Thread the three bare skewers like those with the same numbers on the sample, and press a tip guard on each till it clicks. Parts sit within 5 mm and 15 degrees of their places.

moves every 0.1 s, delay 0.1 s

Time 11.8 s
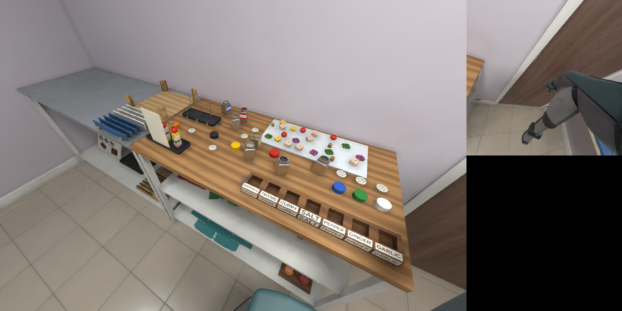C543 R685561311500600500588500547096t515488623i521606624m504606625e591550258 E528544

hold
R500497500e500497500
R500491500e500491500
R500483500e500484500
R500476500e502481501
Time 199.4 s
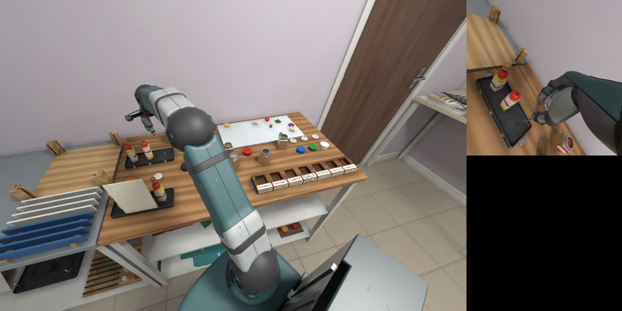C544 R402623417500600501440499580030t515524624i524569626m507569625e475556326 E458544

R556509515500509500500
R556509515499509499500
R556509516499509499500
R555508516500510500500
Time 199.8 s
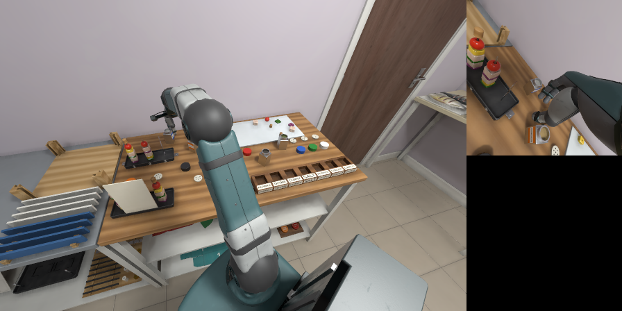C544 R426627423500600500452500588030t515524624i524569626m507569625e484552325 E458544

R556509515500510500500
R556509515500510500500
R556509515500510499500
R557509515500510499500
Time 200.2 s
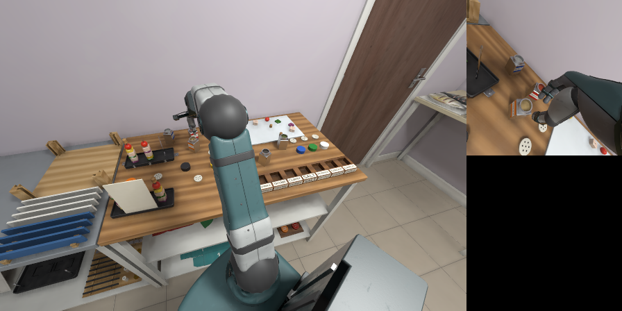C544 R448631430500600500465500594030t515524624i524569626m507569625e491550325 E458544

R557509515500510500500
R556509515500510500500
R556509515500510500500
R557509515500510499500
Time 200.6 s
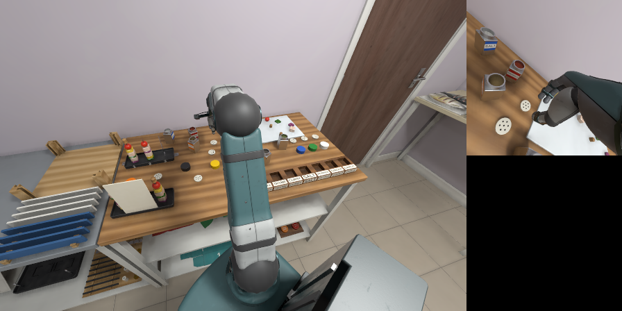C544 R471635436500600500480500598030t515524624i524569626m507569625e498550328 E458544

R557509515500509499500
R556509515500509500500
R556509514501510500500
R557509514501510500500
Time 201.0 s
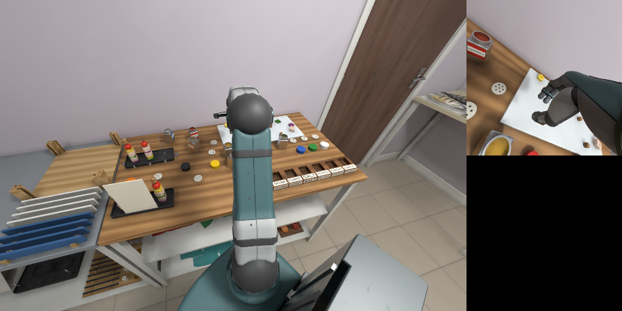C544 R495638442500600500494500600030t515524624i524569626m507569625e505553332 E458544

R556509514500509500500
R556509515500509500500
R556509515500509500500
R557508514500508499500
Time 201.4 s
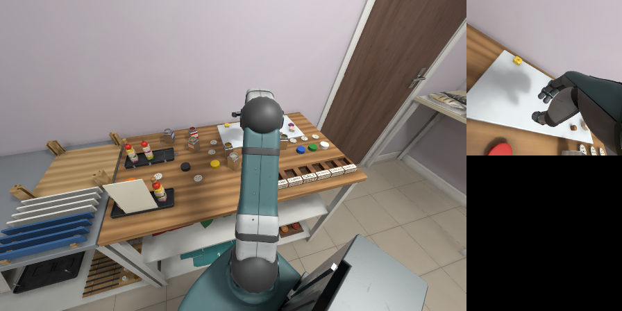C544 R518642449500600500508500600030t515524624i524569626m507569625e513558338 E458544

R556508514501508499500
R556509513501508500500
R556509513500508500500
R554509513500508500500
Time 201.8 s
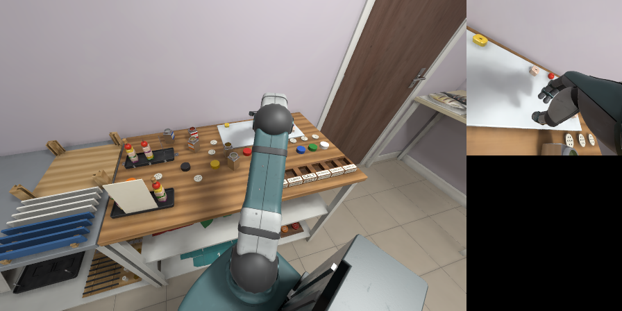C544 R541646455500600500521500598030t515524624i524569626m507569625e522565344 E458544

R551508513501507500500
R541507510501505499500
R530505507500504499500
R517502504
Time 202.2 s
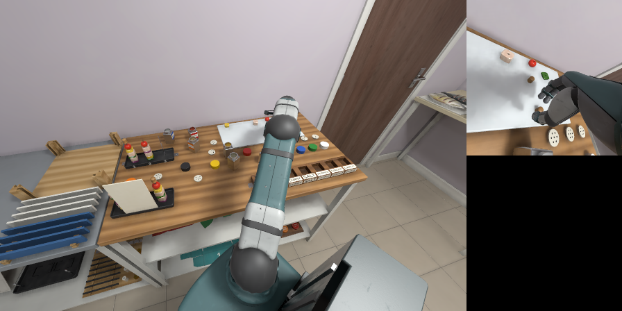C544 R562650460500600500530500595030t515524624i524569626m507569625e530576350 E458544

R508501501
R503500500
hold
hold
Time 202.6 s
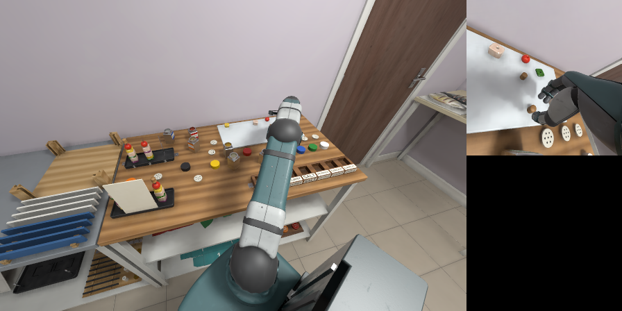C544 R566650462500600500532500595030t515524624i524569626m507569625e532580351 E458544

hold
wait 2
R500507502
R500516503501501500500t500506500i500495500m500496500
R500522502
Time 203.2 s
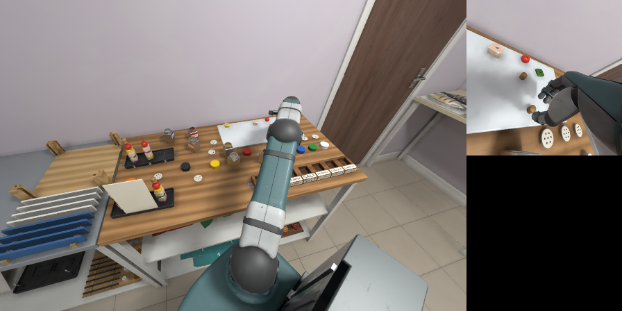C544 R567651462500600500532500595030t515524624i524569626m507569625e533581352 E458544

R500522501i500494500m500496500
R500515500500500500500t500505500i500494500m500496500
R500507500t500504500i500494500m500496500
Rt500505500i500494500m500496500
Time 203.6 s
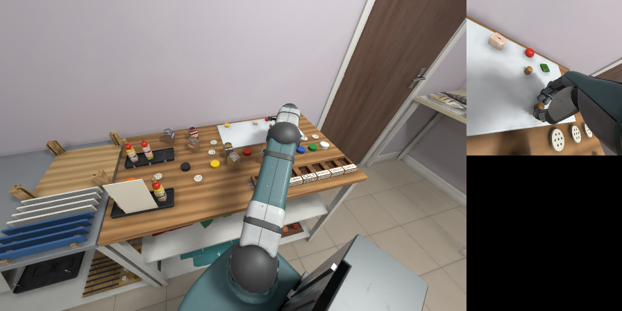C544 R567660463500600501533499595016t515531625i524561626m507563625e533584353 E458544

R500500500t500505500i500494500m500495500
Rt500501499i500498499m499500500
Rt501505498i499498498m500499499
Rt501509497i499497498m500497498
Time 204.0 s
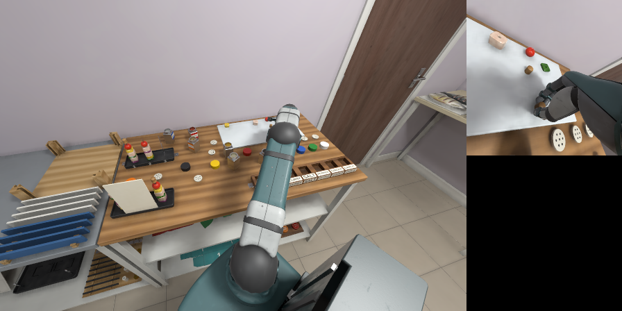C544 R567660463500600501533499595011t515533625i524558626m506561626e533584353 E458544

hold
Rt500506498m500498499
hold
Rm500497499
